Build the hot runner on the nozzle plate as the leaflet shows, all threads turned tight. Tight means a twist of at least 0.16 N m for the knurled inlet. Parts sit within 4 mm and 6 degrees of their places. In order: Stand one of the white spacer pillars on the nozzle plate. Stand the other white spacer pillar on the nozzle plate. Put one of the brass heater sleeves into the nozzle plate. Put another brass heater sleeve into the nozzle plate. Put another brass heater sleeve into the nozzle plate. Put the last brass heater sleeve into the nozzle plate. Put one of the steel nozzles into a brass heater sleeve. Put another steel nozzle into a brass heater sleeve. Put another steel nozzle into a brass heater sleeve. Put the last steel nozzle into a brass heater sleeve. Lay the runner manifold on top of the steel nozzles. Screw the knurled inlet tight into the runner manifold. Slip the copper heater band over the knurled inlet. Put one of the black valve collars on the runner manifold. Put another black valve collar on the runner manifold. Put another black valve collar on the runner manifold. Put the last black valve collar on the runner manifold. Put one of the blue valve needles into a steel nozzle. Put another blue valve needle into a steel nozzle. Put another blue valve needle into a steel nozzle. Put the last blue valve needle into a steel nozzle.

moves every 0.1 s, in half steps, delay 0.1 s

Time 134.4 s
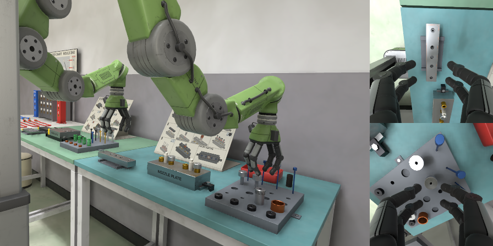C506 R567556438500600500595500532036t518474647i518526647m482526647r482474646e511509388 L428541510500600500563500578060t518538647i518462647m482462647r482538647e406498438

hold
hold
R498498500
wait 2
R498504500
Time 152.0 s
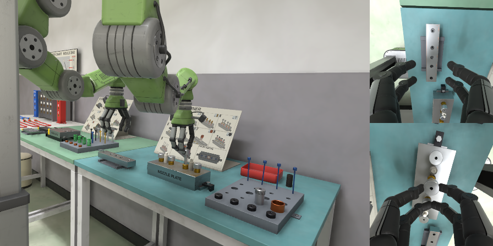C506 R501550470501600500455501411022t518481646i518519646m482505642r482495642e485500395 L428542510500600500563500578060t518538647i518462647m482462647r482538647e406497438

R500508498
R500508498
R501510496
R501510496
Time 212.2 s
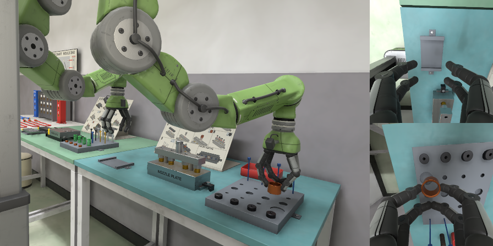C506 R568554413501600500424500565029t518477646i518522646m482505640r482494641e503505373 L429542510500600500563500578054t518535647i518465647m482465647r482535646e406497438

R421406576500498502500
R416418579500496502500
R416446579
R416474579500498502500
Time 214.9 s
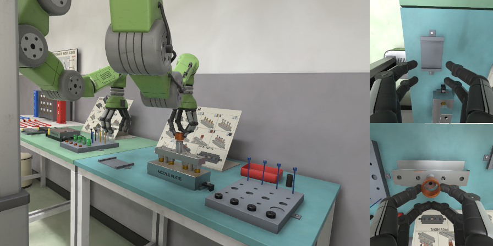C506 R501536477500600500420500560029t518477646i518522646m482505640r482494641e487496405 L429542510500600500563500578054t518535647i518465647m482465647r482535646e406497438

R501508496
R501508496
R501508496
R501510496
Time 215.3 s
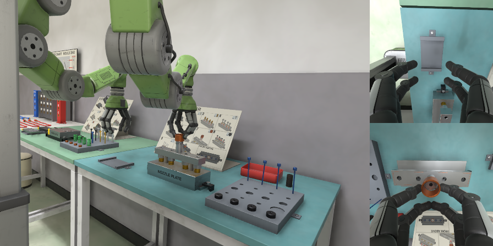C506 R501538477501600499420501560029t518477646i518522646m482505640r482494641e486497405 L429542510500600500563500578054t518535647i518465647m482465647r482535646e406497438

R501510496
R500508498
R500508498
R500508498
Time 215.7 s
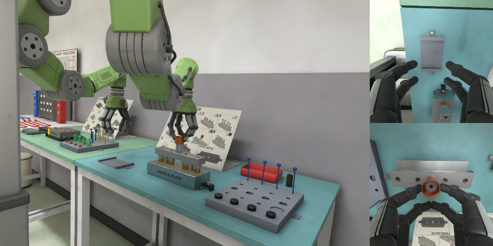C506 R501540477501600499420501560029t518477646i518522646m482505640r482494641e486498404 L429542510500600500563500578054t518535647i518465647m482465647r482535646e406497438

R501508496
R501508496
R501508496
R500508498
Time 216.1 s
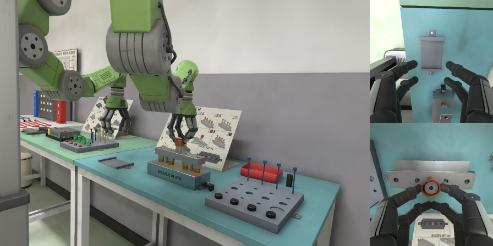C506 R501542477501600499420501560029t518477646i518522646m482505640r482494641e486499404 L429542510500600500563500578054t518535647i518465647m482465647r482535646e406497438

R500510498
R498510498
R499510496
R501508496
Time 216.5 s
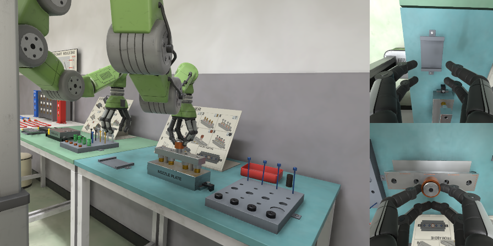C506 R501545477501600499420501560029t518477646i518522646m482505640r482494641e486500404 L429542510500600500563500578054t518535647i518465647m482465647r482535646e406497438

R501508496
R500508498
R500510498
R501508496
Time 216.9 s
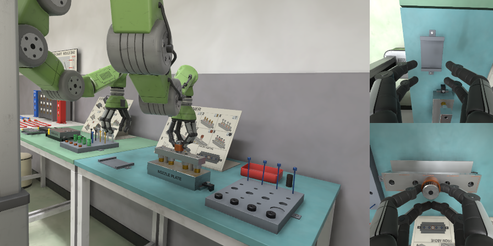C506 R501547477501600499420501560029t518477646i518522646m482505640r482494641e486501403 L429542510500600500563500578054t518535647i518465647m482465647r482535646e406497438

R501506496
hold
hold
hold
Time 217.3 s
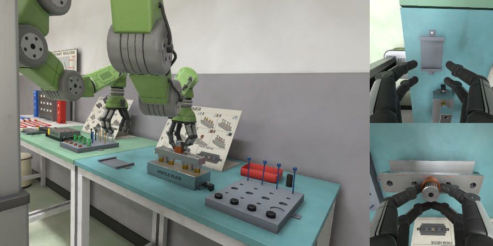C506 R501548477501600499420501560029t518477646i518522646m482505640r482494641e486502403 L429542510500600500563500578054t518535647i518465647m482465647r482535646e406497438

Rt500515495i500479492m500492497r500508497
Rt500503501i500491500m500510506r500490506
Rt500477506i500517505m500538511r500463511
Rt500459503i500541503m500553509r500448508
Rt500458499i500548499m500547502r500451501
Rt500472495i500535495m500533495r500467495
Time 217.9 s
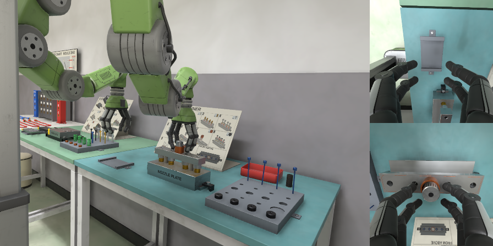C506 R501548477501600499420501560068t518454652i518539651m482538652r482462652e486502403 L429542510500600500563500578054t518535647i518465647m482465647r482535646e406497438

Rm500521494r500480495
Rm500512496
Rt500498499
R498496498
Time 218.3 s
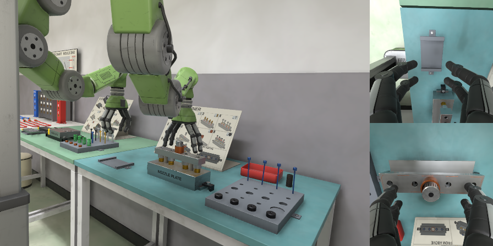C506 R502548477501600499420501560126t518427647i518573647m482572647r482428647e486502403 L429542510500600500563500578054t518535647i518465647m482465647r482535646e406497438

R500488498m500501500
R501476496
R501458496
R501448496t500505500i500496500m500495500r500504500
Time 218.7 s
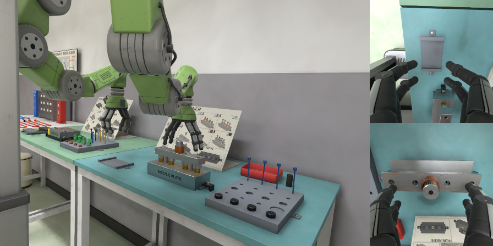C506 R501546477501600499420501560126t518426646i518573647m482574646r482427647e486501403 L429542510500600500563500578054t518535647i518465647m482465647r482535646e406497438

R503450492500496500500t500511500i500491500m500490500r500509500
R506462485498490500500t500512500i500488500m500488500r500511500
R510478475498484500500t500510500i500489500m500488500r500511500
R515492466500478500500t500507500i500489500m500488500r500510500
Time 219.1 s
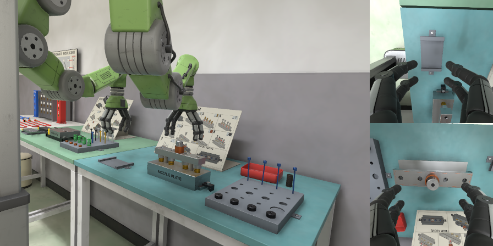C506 R502536475501600499418501557112t518436647i518564647m482564647r482435647e487497404 L429542510500600500563500578054t518535647i518465647m482465647r482535646e406497438

R523498453500472500500t500505500i500489500m500488500r500511500
R528498445500466500500t500505500i500489500m500488500r500511500
R529500439500462502500t500506500i500489499m500488497r500511500
R529500437498460502500t500508500i500489494m500488492r500511495
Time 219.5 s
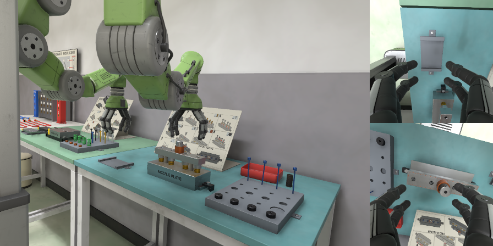C506 R507535467501600500408501540090t518444647i518551647m482549647r482449647e487497396 L429542510500600500563500578054t518535647i518465647m482465647r482535646e406497438

R529500437498460500500t500508500i500488489m500487486r500511491
R529502439500458500500t500509497i500488485m500489487r500512484
R531512440500458500500t500509494i500489490m500490492r500511488
R531526438498460500500t500509491i500490495m500490497r500510493
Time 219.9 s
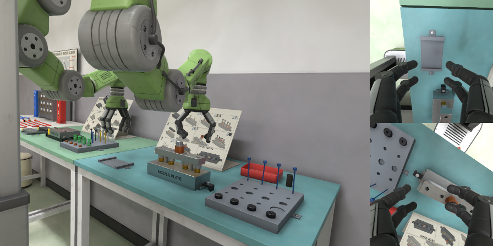C506 R513535454500600500401500510063t518455646i518534636m482532634r482465638e487498385 L429542510500600500563500578054t518535647i518465647m482465647r482535646e406497438

R529542437498460500500t500510487i500492498m500494499r500509498
R529556439500460500500t500511490i500494499m500496500r500505500
R529566439500460500500t500509494r500504500
R529570439500460500500t500507498
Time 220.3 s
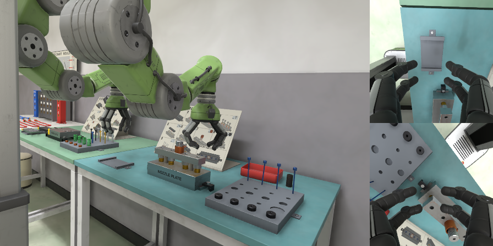C506 R519544441500600500402500480039t518469633i518524631m482524631r482476631e486501375 L429542510500600500563500578054t518535647i518465647m482465647r482535646e406497438

R529570441500462500500t500496502i500498500m500498500
R526568445500464498500t500502498i500494497m500493497r500507497
R521564454500470498500t500504499i500501500m500500499r500501500
R515556466500478500500m500502500r500498500
